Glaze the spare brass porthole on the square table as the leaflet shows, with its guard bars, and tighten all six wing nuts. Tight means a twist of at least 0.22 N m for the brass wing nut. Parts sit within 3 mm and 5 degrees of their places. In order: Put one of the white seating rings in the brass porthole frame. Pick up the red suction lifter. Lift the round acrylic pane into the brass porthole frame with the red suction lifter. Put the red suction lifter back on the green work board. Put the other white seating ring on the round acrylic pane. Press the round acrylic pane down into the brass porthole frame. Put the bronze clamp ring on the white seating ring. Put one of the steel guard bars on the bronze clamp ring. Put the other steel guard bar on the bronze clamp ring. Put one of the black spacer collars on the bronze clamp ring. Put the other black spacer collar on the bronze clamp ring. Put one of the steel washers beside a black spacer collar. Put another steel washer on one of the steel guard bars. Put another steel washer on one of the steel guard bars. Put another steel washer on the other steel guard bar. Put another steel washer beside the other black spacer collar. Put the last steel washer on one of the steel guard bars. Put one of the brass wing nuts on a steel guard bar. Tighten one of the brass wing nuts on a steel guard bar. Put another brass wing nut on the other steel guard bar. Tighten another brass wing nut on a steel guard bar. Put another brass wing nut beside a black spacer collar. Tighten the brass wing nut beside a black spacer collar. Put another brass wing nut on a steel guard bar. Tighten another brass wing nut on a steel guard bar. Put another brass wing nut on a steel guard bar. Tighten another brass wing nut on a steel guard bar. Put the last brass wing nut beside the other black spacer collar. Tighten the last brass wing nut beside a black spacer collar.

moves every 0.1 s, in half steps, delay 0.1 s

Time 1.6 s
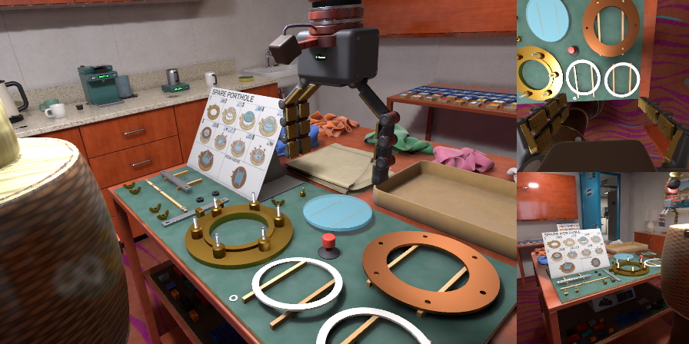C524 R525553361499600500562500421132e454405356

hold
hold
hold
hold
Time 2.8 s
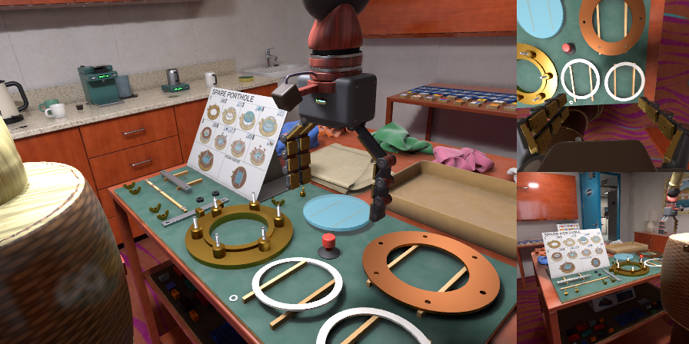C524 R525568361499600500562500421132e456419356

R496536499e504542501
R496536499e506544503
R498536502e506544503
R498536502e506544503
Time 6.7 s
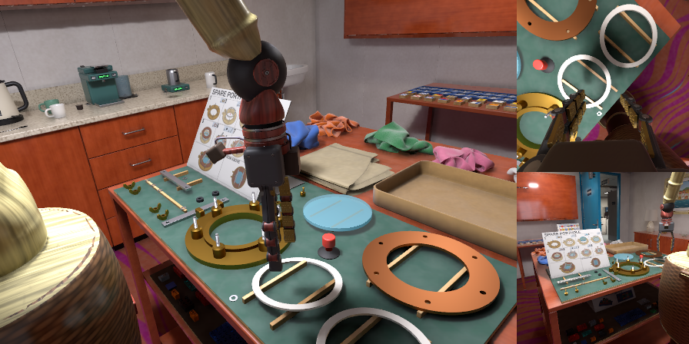C524 R502591370504600492472494404063e442436362

R469542504496554498467
R475540501496550498500
R484532501496542498500
R489524499498530499500
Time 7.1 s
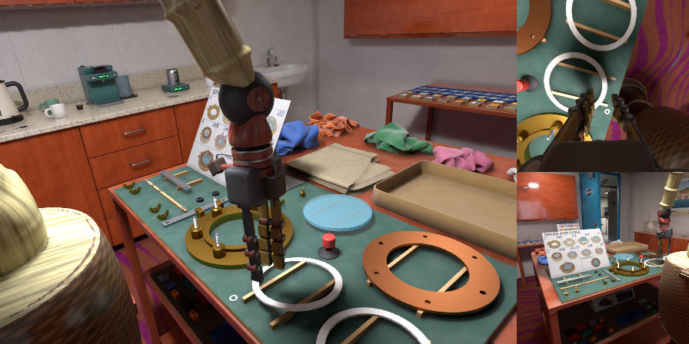C524 R497601371502599488439491421030e446441365

R492516498498518499500
R494506499500508500500
hold
R498496499500500500500
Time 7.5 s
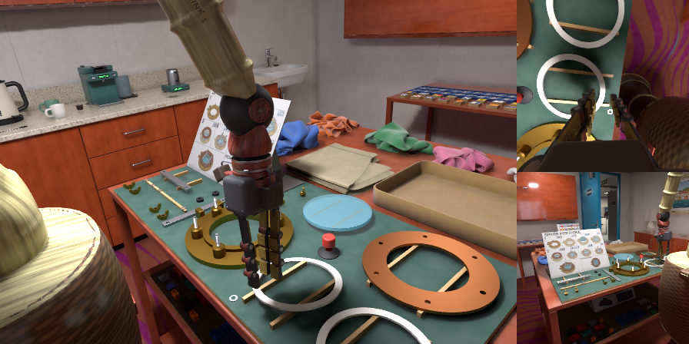C524 R496603371501599487433491427030e447442366

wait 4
R498496499
hold
R498496499
R498496499
hold
hold
R503510495
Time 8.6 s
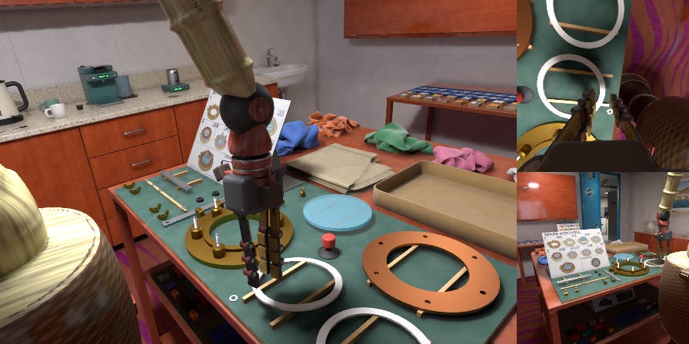C524 R496603371501599487433491427030e447442366

R505522489
R507538486
R507544486500502500470
R505536491
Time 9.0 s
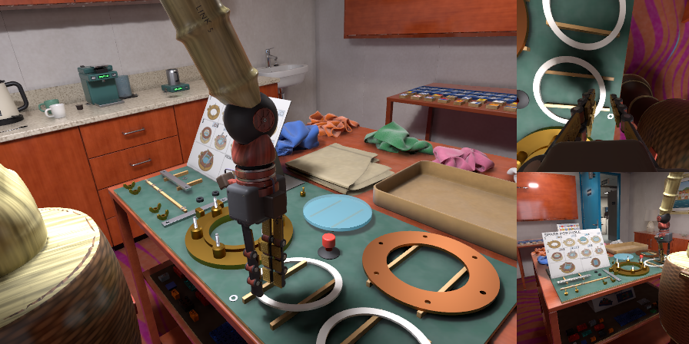C524 R497609368500599487433490427030e454447366

R500520496500500500500
R496506498
hold
hold
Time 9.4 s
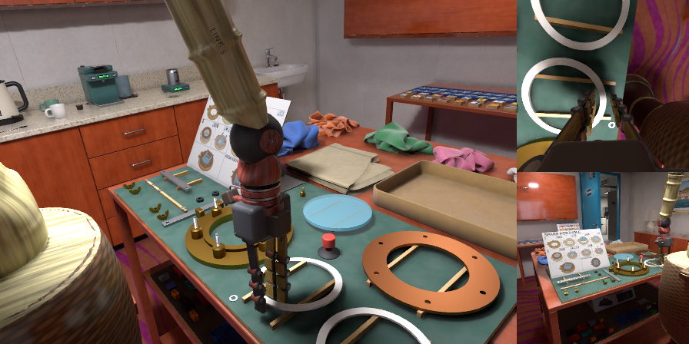C524 R498614367500599487432490427030e456450366

hold
hold
hold
R500490500
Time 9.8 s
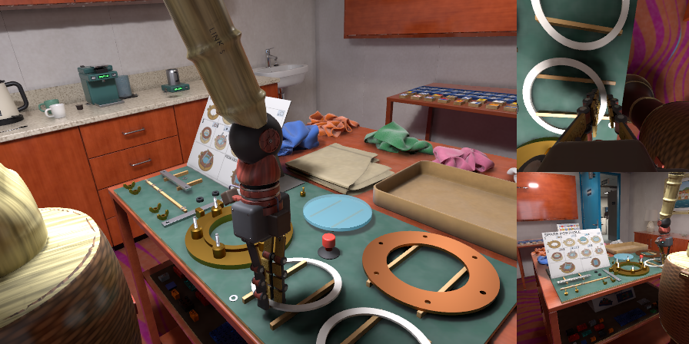C524 R498613368500599487432490427015e456450366

R499480502
R497466505
R493452510
R487440520502502501500
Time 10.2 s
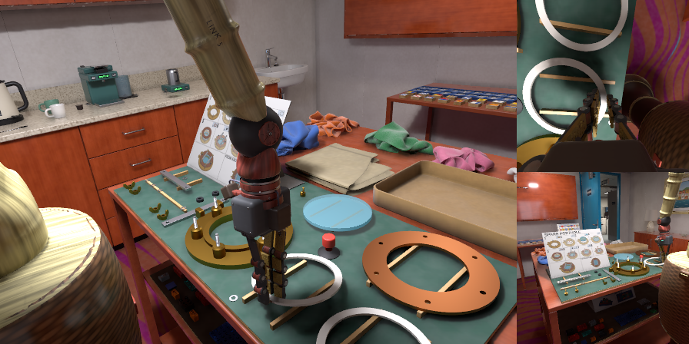C524 R498609368500599487432490427014e451445366

R481432533
R468434549504504502500
R458438564506506501500
R445452577508508502500
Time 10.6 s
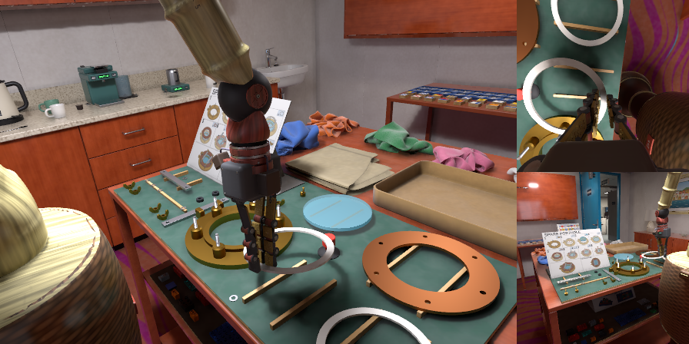C524 R493595377500599489430492429014e438437367

R437466587509508500500
R433482591508508502500
R432494593508508502500
R434510590510508503500
